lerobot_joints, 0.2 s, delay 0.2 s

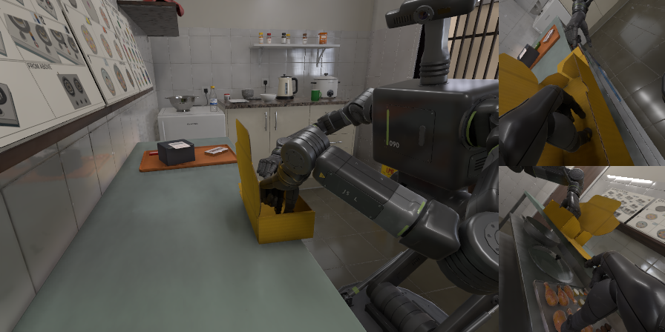R joints -28 66 14 120 138 -23 -88, 404 -275 781, 46 41 -79, 50 61 61, 72, tips 15 -13 123, 15 105 124, 6 44 75, -10 40 67, -22 39 60. L joints 70 27 -53 96 83 -81 -35, 494 28 836, 7 -1 -100, 3 100 0, 9, tips 15 -30 124, 15 -64 125, 7 -44 72, -10 -41 64, -22 -39 58. Torso joints 183. Base. Camera 745 562 1169, -29 -90 -33, -95 31 -1
{"right_j1.pos": -28.1, "right_j2.pos": 66.4, "right_j3.pos": 14.0, "right_j4.pos": 120.2, "right_j5.pos": 138.3, "right_j6.pos": -23.2, "right_j7.pos": -87.7, "right_grip.pos": 75, "right_thumb_x.pos": 15.1, "right_thumb_y.pos": -12.6, "right_thumb_z.pos": 122.8, "right_index_x.pos": 15.5, "right_index_y.pos": 105.4, "right_index_z.pos": 123.7, "right_middle_x.pos": 5.9, "right_middle_y.pos": 43.8, "right_middle_z.pos": 74.6, "right_ring_x.pos": -9.7, "right_ring_y.pos": 39.6, "right_ring_z.pos": 66.7, "right_little_x.pos": -21.6, "right_little_y.pos": 39.5, "right_little_z.pos": 59.6, "left_j1.pos": 70.1, "left_j2.pos": 26.6, "left_j3.pos": -52.7, "left_j4.pos": 96.3, "left_j5.pos": 82.7, "left_j6.pos": -80.7, "left_j7.pos": -35.0, "left_grip.pos": 9, "left_thumb_x.pos": 14.8, "left_thumb_y.pos": -29.9, "left_thumb_z.pos": 123.6, "left_index_x.pos": 15.4, "left_index_y.pos": -63.6, "left_index_z.pos": 124.6, "left_middle_x.pos": 6.7, "left_middle_y.pos": -43.5, "left_middle_z.pos": 72.2, "left_ring_x.pos": -10.0, "left_ring_y.pos": -40.6, "left_ring_z.pos": 64.3, "left_little_x.pos": -21.7, "left_little_y.pos": -39.2, "left_little_z.pos": 57.9, "t1.pos": 183.3, "forward.pos": 0.0, "left.pos": 0.0, "turn_left.pos": 0.0}

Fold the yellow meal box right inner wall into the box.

{"right_j1.pos": -27.4, "right_j2.pos": 70.5, "right_j3.pos": 13.2, "right_j4.pos": 123.6, "right_j5.pos": 137.6, "right_j6.pos": -18.2, "right_j7.pos": -83.5, "right_grip.pos": 75, "right_thumb_x.pos": 15.0, "right_thumb_y.pos": -12.6, "right_thumb_z.pos": 122.8, "right_index_x.pos": 15.4, "right_index_y.pos": 105.7, "right_index_z.pos": 123.5, "right_middle_x.pos": 5.9, "right_middle_y.pos": 43.6, "right_middle_z.pos": 74.7, "right_ring_x.pos": -9.7, "right_ring_y.pos": 39.7, "right_ring_z.pos": 66.7, "right_little_x.pos": -21.4, "right_little_y.pos": 39.5, "right_little_z.pos": 59.4, "left_j1.pos": 69.7, "left_j2.pos": 26.6, "left_j3.pos": -52.9, "left_j4.pos": 96.1, "left_j5.pos": 82.6, "left_j6.pos": -80.6, "left_j7.pos": -35.3, "left_grip.pos": 17, "left_thumb_x.pos": 14.8, "left_thumb_y.pos": -24.9, "left_thumb_z.pos": 124.6, "left_index_x.pos": 15.4, "left_index_y.pos": -68.6, "left_index_z.pos": 125.6, "left_middle_x.pos": 6.6, "left_middle_y.pos": -43.6, "left_middle_z.pos": 72.4, "left_ring_x.pos": -10.0, "left_ring_y.pos": -40.6, "left_ring_z.pos": 64.6, "left_little_x.pos": -20.7, "left_little_y.pos": -39.2, "left_little_z.pos": 58.9, "t1.pos": 183.1, "forward.pos": 0.1, "left.pos": 0.0, "turn_left.pos": 0.0}
